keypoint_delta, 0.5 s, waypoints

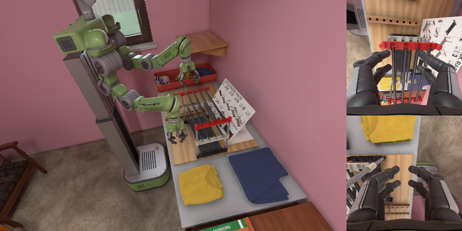R -69 711 610, 0 100 0, -98 0 -20, 18, tips 19 -17 147, 18 17 147, -18 17 146, -18 -17 146. L 37 568 964, 9 100 2, 97 -10 22, 59, tips 18 38 146, 18 -38 146, -18 -37 146, -18 38 147. Base. Camera 952, -9 66 75, 99 13 0

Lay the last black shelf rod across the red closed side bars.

R499500500507499501498500499t500500500i500500500m500500500r500501500 L516487609489506499480495497t500500500i500500500m500499500r500500500 B500500500
